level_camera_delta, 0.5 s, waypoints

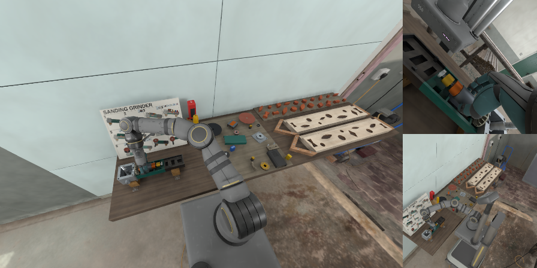R -259 588 295, -2 100 0, 26 0 -96, 26, tips 13 20 104, 17 58 105, 3 58 105. Base. Camera 676, 0 76 65, 100 0 0

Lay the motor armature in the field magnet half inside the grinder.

R500499500500500500504t500497500i500503500m500503500 B500500500
